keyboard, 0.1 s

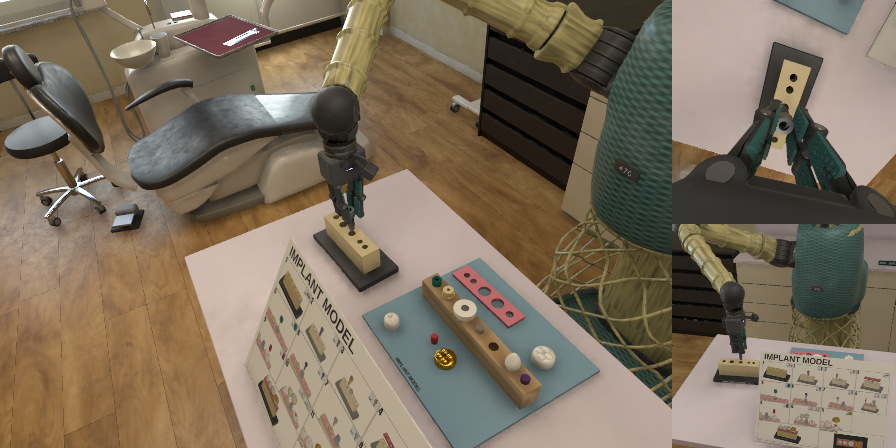R -52 648 770, 0 100 0, -86 0 -50, 19. Base. Camera 794, -8 66 74, 99 12 0

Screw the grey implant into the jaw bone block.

> f2 x10
